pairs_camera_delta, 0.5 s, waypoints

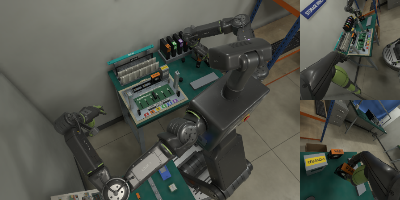R 336 -282 1410, 2 53 85, 97 19 -14, 19, tips 15 30 124, 24 64 125, 6 64 125, -10 40 59, -21 40 54. L -240 107 957, 4 53 85, -37 80 -48, 96, tips 15 12 123, 21 -106 124, 4 -106 125, -13 -107 122, -28 -104 102. Base. Camera 1136, -2 -53 -85

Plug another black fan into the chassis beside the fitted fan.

R: position x=-81 y=-5 z=-65 rotation rx=-0.7 ry=-16.5 rz=-26.9 grip=-15 thumb thumb_x=+3 thumb_y=+28 thumb_z=-11 index index_x=-2 index_y=-13 index_z=-4 middle middle_x=-1 middle_y=-14 middle_z=-6 ring ring_x=-1 ring_y=+2 ring_z=-2 little little_x=+0 little_y=+1 little_z=-2 | L: position x=-1 y=+1 z=+0 | base forward=+0 left=+0 turn_left=+0.0
